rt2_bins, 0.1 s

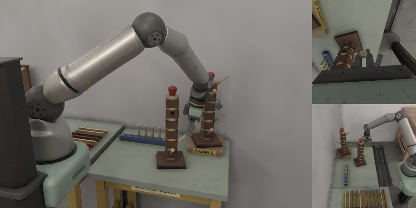R 406 -395 914, -3 20 -98, -99 -13 1, 10. Base. Camera -635 -524 1391, 92 24 -32, 25 -97 1

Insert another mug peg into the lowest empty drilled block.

0 146 128 129 136 130 135 255 128 128 128
